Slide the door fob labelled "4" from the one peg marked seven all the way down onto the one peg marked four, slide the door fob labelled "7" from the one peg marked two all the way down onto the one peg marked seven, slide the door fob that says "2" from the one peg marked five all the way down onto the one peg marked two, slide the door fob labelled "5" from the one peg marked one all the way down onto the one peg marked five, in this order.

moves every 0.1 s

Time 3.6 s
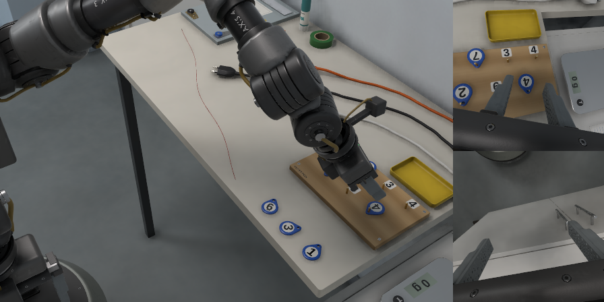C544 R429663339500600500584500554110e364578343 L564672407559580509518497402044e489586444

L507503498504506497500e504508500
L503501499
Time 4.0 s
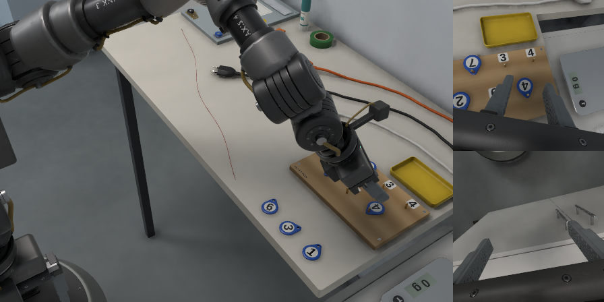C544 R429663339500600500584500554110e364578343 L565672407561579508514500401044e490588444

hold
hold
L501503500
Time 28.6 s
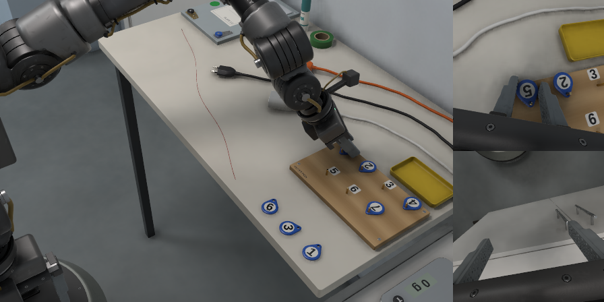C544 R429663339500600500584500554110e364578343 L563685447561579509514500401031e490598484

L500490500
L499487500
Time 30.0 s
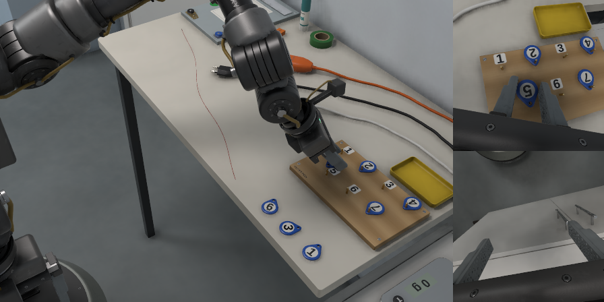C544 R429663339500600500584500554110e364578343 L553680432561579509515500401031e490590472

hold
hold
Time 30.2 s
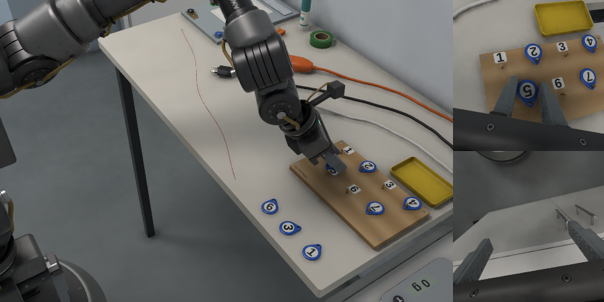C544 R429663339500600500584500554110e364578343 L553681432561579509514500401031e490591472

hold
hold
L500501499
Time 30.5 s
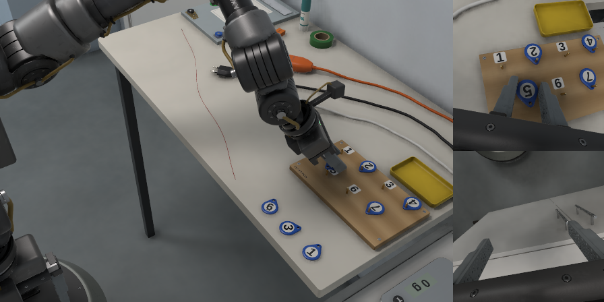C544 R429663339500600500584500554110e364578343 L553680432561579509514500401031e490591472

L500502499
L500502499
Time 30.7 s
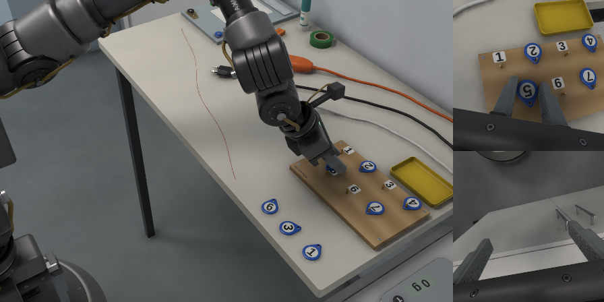C544 R429663339500600500584500554110e364578343 L553681432561579509514500401031e490591471

L499502500
L499502500
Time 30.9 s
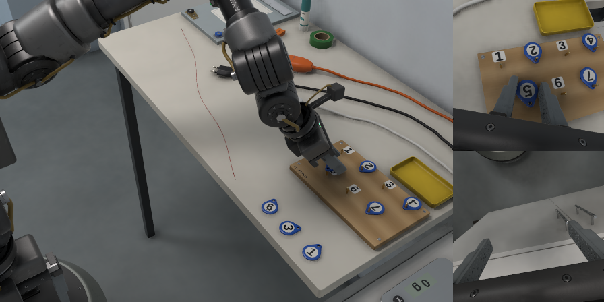C544 R429663339500600500584500554110e364578343 L553682432561579509514500401031e490591471

L499503500
L500503500
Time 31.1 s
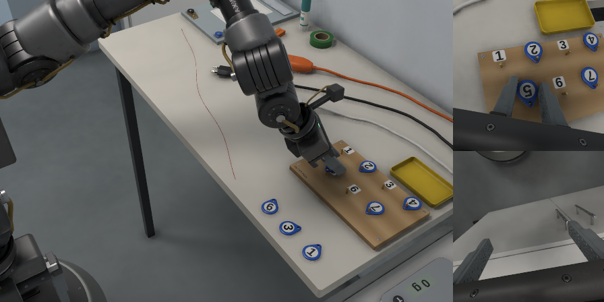C544 R429663339500600500584500554110e364578343 L553682432561579509514500401031e491591471

L500504500
L500505500
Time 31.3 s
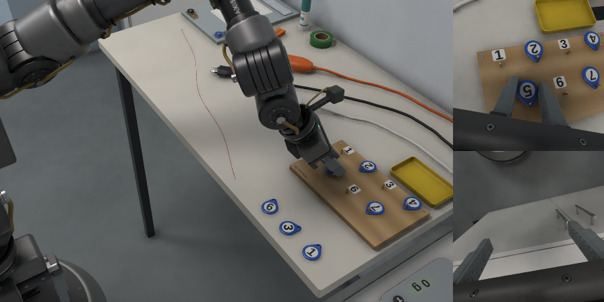C544 R429663339500600500584500554110e364578343 L553683432561579509514500401031e491592471

L500505500
L500504500
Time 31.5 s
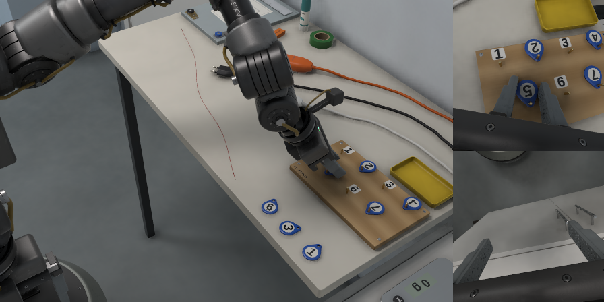C544 R429663339500600500584500554110e364578343 L553684432561579509514500401031e491592471

L499503500
L499502500
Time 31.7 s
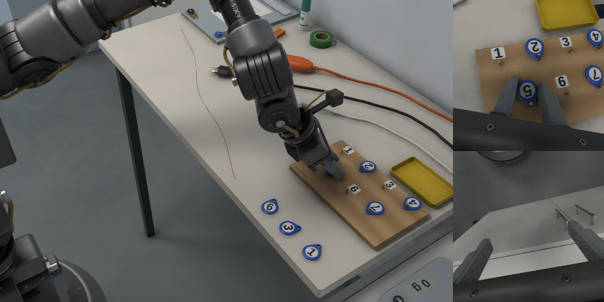C544 R429663339500600500584500554110e364578343 L553685432561579509514500401031e491593471

hold
hold
hold
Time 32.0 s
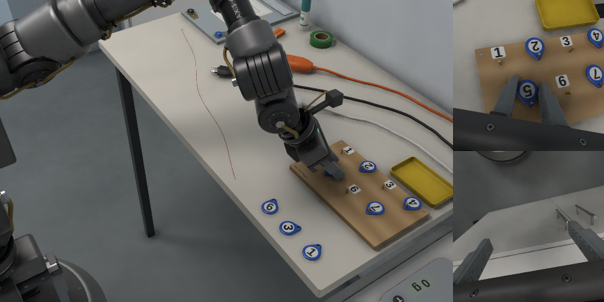C544 R429663339500600500584500554110e364578343 L553685432561579509514500401031e491593471

L500500500500500500513
hold
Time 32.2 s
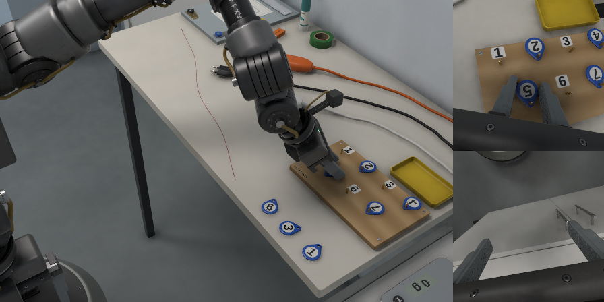C544 R429663339500600500584500554110e364578343 L553685432561579509514500401040e491593471

hold
hold
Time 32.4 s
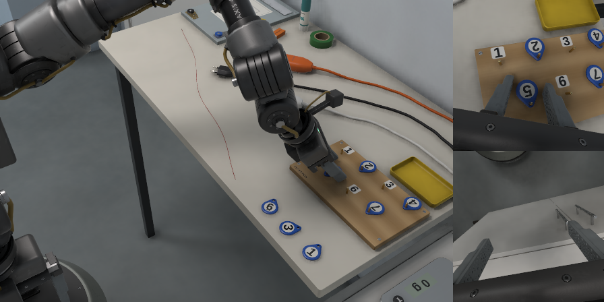C544 R429663339500600500584500554110e364578343 L553685432561579509514500401044e492593471

L499497500
L499494500
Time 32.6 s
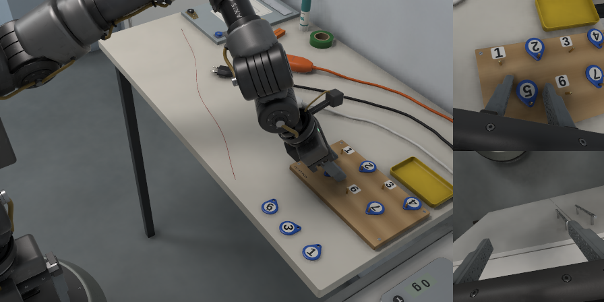C544 R429663339500600500584500554110e364578343 L553685432561579509514500401044e491593471

L500488500
L500483500
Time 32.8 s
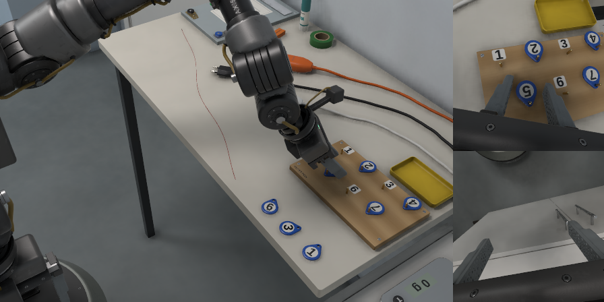C544 R429663339500600500584500554110e364578343 L553682432561579509514500401044e491592471

L499476500500500500540
L497470499500500500540
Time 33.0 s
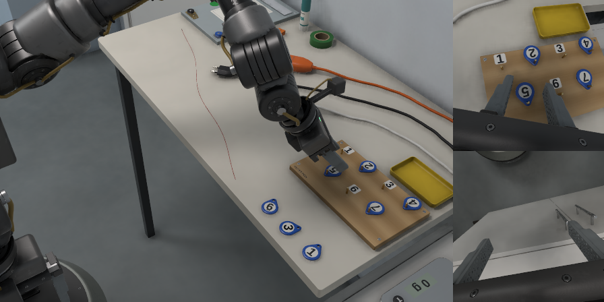C544 R429663339500600500584500554110e364578343 L553677432561579509514500401047e489589472

L494464499500500500540
L490460499500500500540
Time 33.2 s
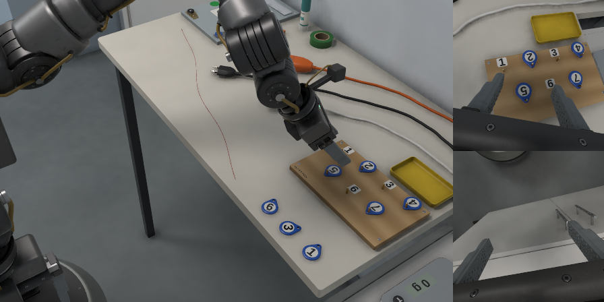C544 R429663339500600500584500554110e364578343 L551669432561579508514500401076e487586473

L488461499500500500540
L486464498500500500527
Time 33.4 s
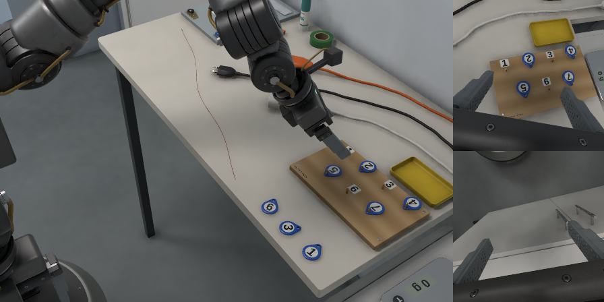C544 R429663339500600500584500554110e364578343 L549661431561579508514499401105e484581475

L487471498
L489479498
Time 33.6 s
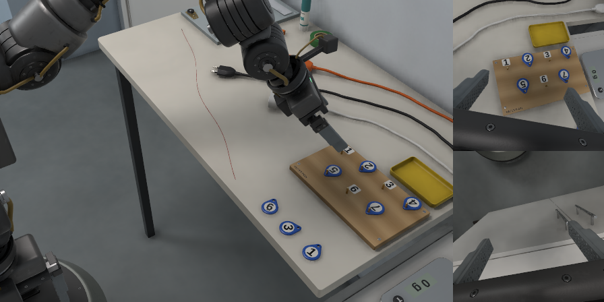C544 R429663339500600500584500554110e364578343 L546655431561579508514499401110e481577475

L493487499
hold
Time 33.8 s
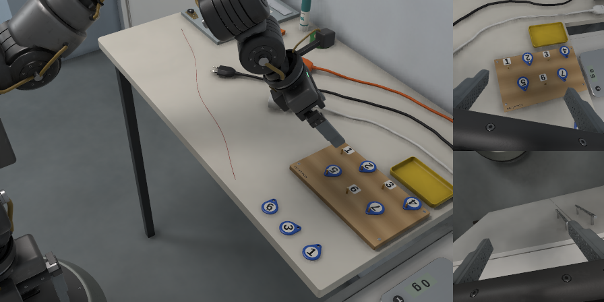C544 R429663339500600500584500554110e364578343 L545653431561579508514499401110e480575476

hold
hold
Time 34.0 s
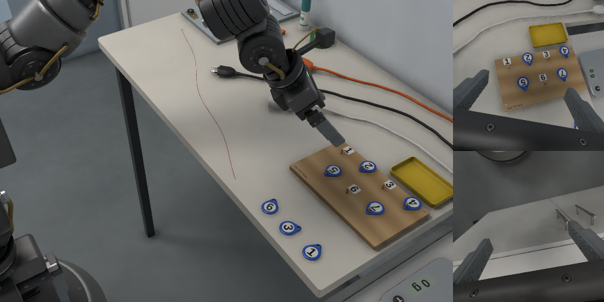C544 R429663339500600500584500554110e364578343 L545653431561579508514500401110e479575476

hold
hold
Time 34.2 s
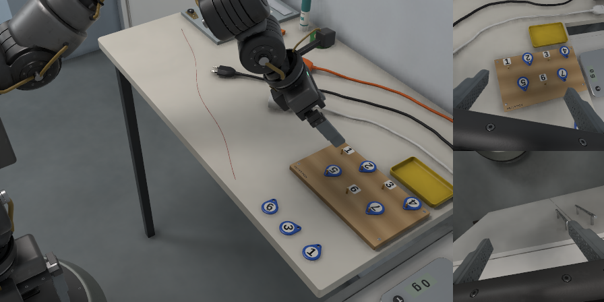C544 R429663339500600500584500554110e364578343 L545653431561579508514500401110e479575476

L499500500
hold
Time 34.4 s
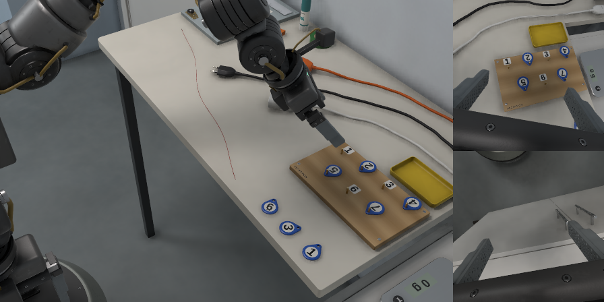C544 R429663339500600500584500554110e364578343 L545653431561579508514500401110e479575476

hold
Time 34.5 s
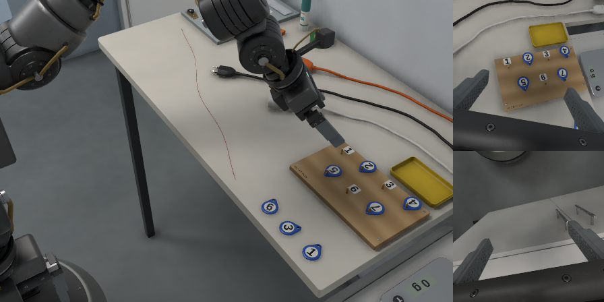C544 R429663339500600500584500554110e364578343 L545653431561579508514500401110e479575476

hold
hold
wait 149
done
